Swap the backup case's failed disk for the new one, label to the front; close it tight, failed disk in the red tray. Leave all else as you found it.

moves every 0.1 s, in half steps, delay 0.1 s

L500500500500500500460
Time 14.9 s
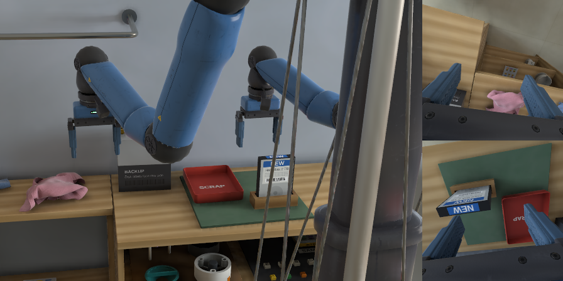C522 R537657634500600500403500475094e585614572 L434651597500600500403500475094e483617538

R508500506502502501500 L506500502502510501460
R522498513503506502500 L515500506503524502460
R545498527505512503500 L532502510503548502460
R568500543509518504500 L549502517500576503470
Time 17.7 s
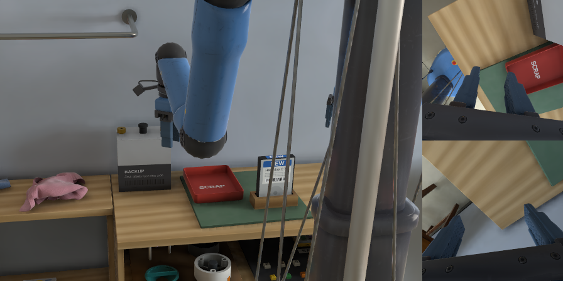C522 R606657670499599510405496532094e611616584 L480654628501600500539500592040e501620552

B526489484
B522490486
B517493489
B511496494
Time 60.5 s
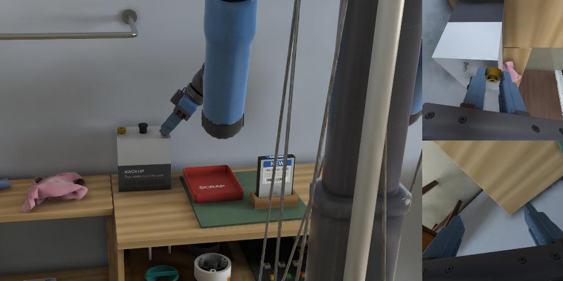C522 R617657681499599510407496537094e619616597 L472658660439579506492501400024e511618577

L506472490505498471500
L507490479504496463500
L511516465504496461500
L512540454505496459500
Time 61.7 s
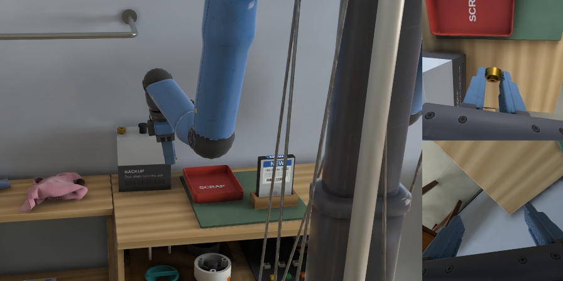C522 R617657681499599510407496537094e619616597 L478673636518598512506511401024e505623558

L509544450499496461500
L510544449499496461500
L510544449499496461500
L511544451499496461500
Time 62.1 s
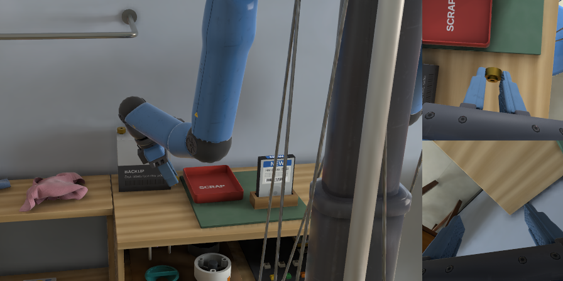C522 R617657681499599510407496537094e619616597 L481683624546588513512508401024e503624554

L510548462497498460500
L506552476496498461500
L504546489499498469500
L503540495498498478500
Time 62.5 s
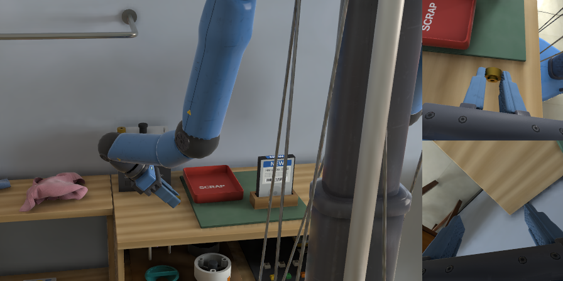C522 R617657681499599510407496537094e619616597 L483694616571569514516502401024e495622559

L503534499498500487500
L501524498499500497500
L501512498
L501504498
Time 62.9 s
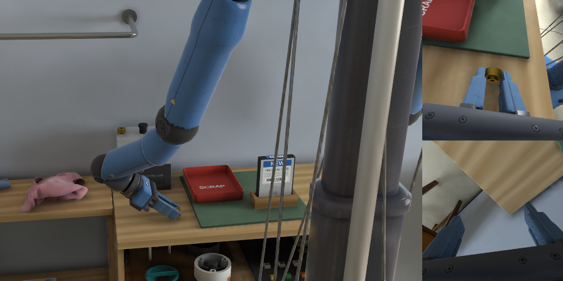C522 R617657681500599510407496537094e619616597 L483702616578561514517500402024e486618566

hold
hold
L500500500500500500512
hold
hold
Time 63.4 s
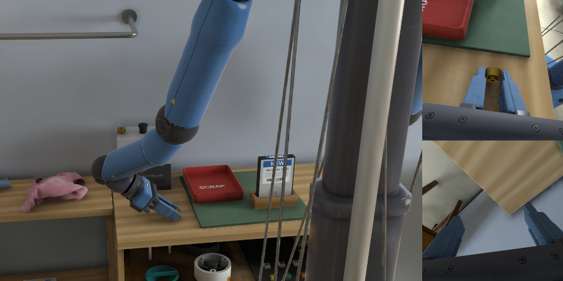C522 R617657681499599510407496537094e619616597 L483702615578561514517500402024e486618566

hold
L499498497
L490490497
L481484496
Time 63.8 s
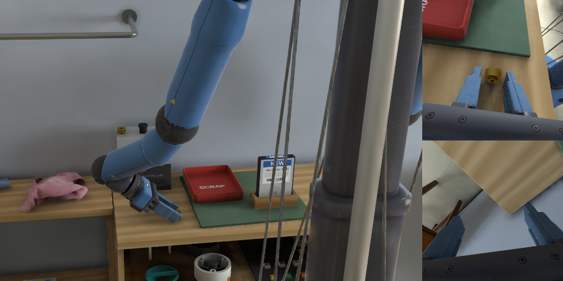C522 R617657681499599510407496537094e619616597 L483702615578561514517500402036e486618566

L480482498498500508500
L485482498497500517500
L501488498495500529500
L513492501494500540500
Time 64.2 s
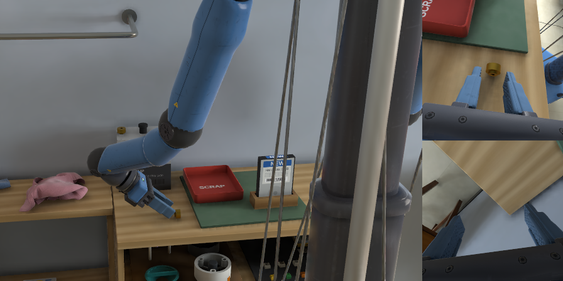C522 R617657681500599510407496537094e619616597 L479699615574566513518500402036e489620562

L517492503493500544500
L514494503492500546500
L511496501492500546500
L508496502493500544500
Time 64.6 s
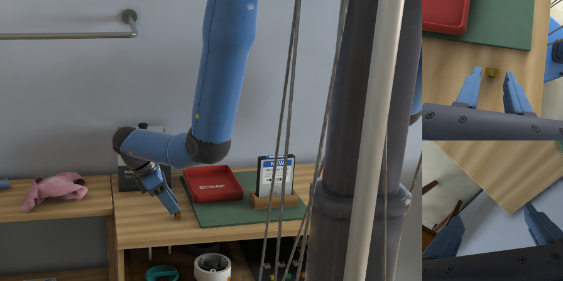C522 R617657681499599510407496537094e619616597 L482697615547588508517500402036e505624552

L508496502493500544500
L509498500493500544500
L511498501493500544500
L510498503492500546500
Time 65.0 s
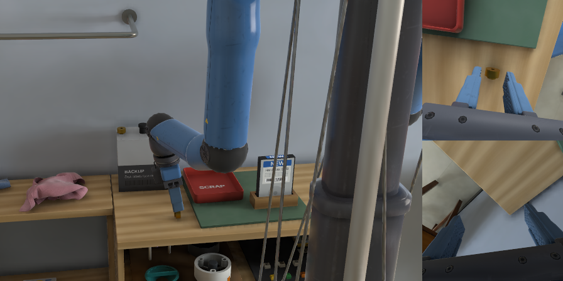C522 R617657681500599510407496537094e619616597 L484696616515599503517500402036e512625544

L508500502492500546500
L509502500492500543500
L509504500492500543500
L508502502492500546500
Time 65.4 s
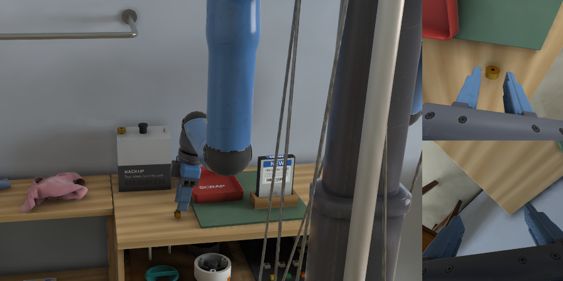C522 R617657681499599510407496537094e619616597 L487696616479598496517500401036e513625541

L508502502493500544500
L508502502493500542500
L506502501496500532500
L504500500497500521500
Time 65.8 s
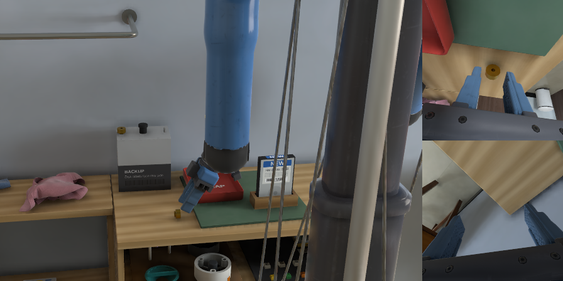C522 R617657681500599510407496537094e619616597 L488697616448585491517500401036e513625545

hold
hold
hold
L495508497500500500500
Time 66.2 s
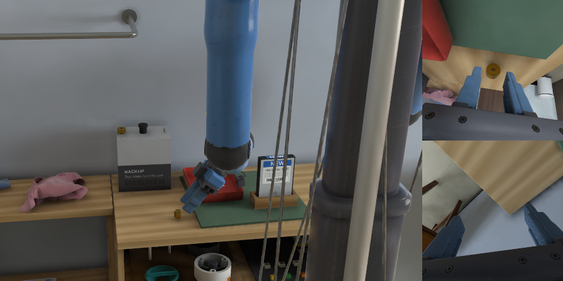C522 R617657681499599510407496537094e619616597 L489697617440579490517500401036e513625548

L490514497
L486516497
L485518498
L486518497
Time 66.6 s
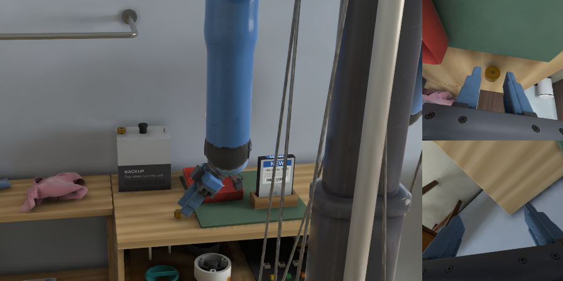C522 R617657681499599510407496537094e619616597 L487700616440579490517500401036e513625548

L488514498
L492508498
hold
hold
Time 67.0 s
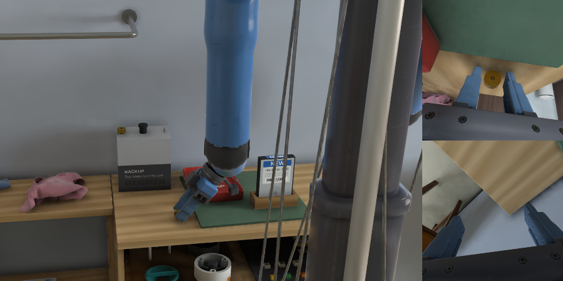C522 R617657681499599510407496537094e619616597 L484703616440579490517500401036e513625548

L500500500500500500476
hold
hold
hold
hold
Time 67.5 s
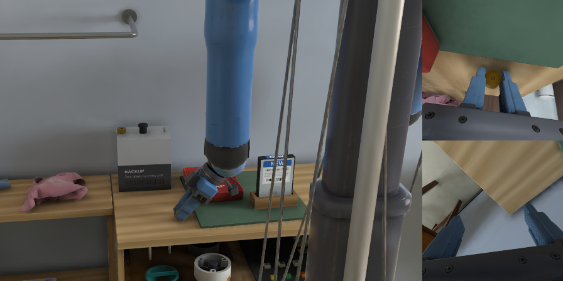C522 R617657681499599510407496537094e619616597 L484703616440579490517500401024e513625548

hold
L500498500
L500490500501500494500
L501484498501500487500
L501488498505500475500
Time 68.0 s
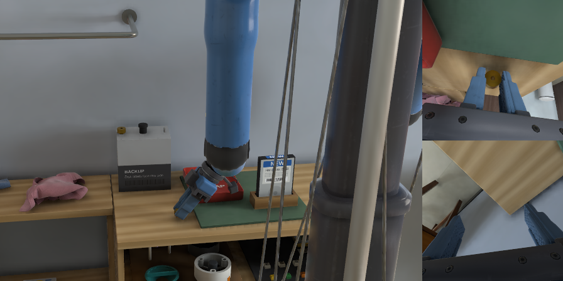C522 R617657681499599510407496537094e619616597 L484702616443581490517500401024e513625547

L500494500506500464500
L498496499506500460500
L498496499507500458500
L500498500507500458500
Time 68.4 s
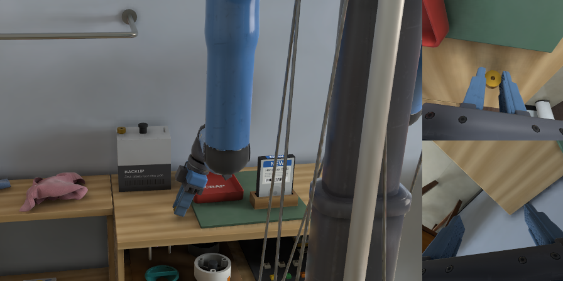C522 R617657681499599510407496537094e619616597 L484700615467594494517500401024e513625542

L500498500507500458500
L500498500507500458500
L500498500507500456500
L498498499507500456500
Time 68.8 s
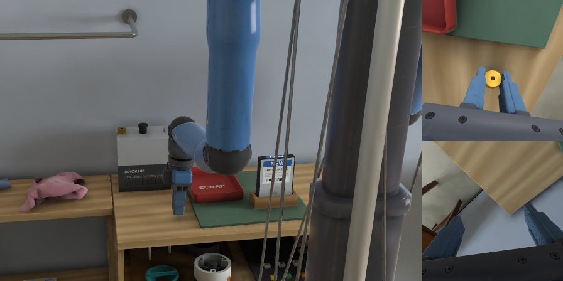C522 R617657681499599510407496537094e619616597 L484700615499600500517501401024e513625542

L497498501507500458500
L500500500507500458500
L500500500506500457500
L501500498506500457500
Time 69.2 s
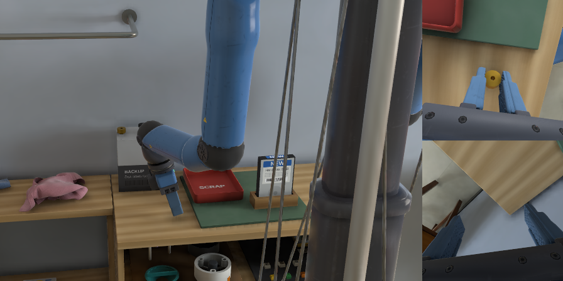C522 R617657681499599510407496537094e619616597 L484700615532595506517501402024e510625547

L500500500506500457500
L498502499506500457500
L498502499507500458500
L498502499506500460500
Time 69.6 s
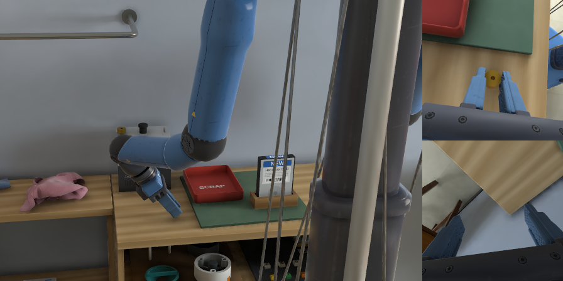C522 R617657681499599510407496537094e619616597 L484700615561578511517500402024e501623555

L498502499506500464500
L498506499504500477500
L500512500501500489500
hold
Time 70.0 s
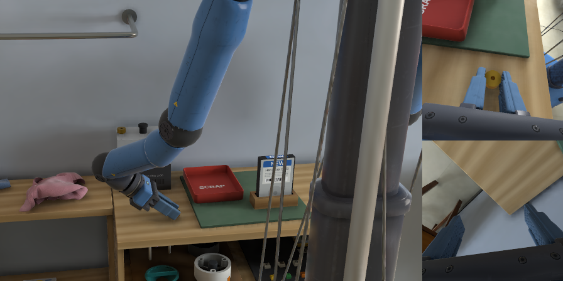C522 R617657681500599510407496537094e619616597 L483702615577562514518500402024e488619564

L501502498500500500500
hold
hold
L500500500500500500516
hold
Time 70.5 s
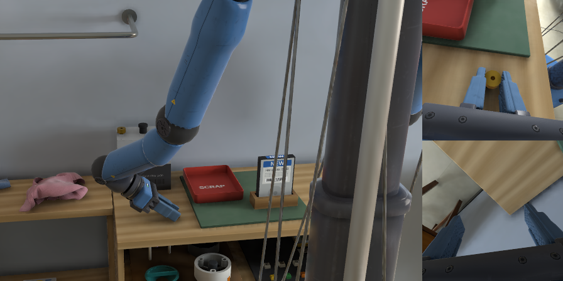C522 R617657681499599510407496537094e619616597 L483702615578562514518500402024e486618566

hold
hold
hold
hold
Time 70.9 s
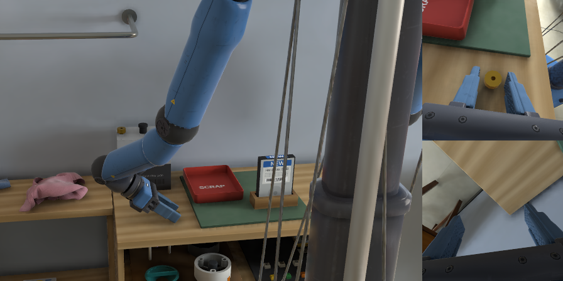C522 R617657681499599510407496537094e619616597 L483702615578561514518500402040e486618566

L500496500
L500482500
L500466500503504502500
L501450498522520510500
L498436499544538520500
